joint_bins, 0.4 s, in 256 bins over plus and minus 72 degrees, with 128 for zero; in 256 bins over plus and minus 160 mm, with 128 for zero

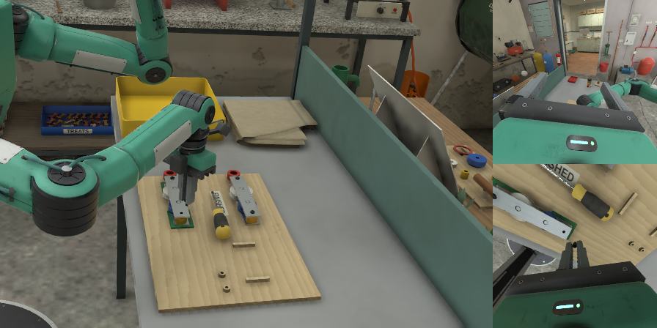R joints 82 16 -82 89 -99 95 12, 597 0 940, 1 0 -100, 87 -50 1, 9. L joints 68 33 -13 127 -112 77 11, 521 144 1378, 68 -73 -7, -73 -65 -22, 110. Torso joints 614. Camera 788 -1147 1665, -5 88 -48, 99 12 11

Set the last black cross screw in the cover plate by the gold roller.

126 125 125 129 126 125 117 0 128 128 128 128 128 128 128 255 128
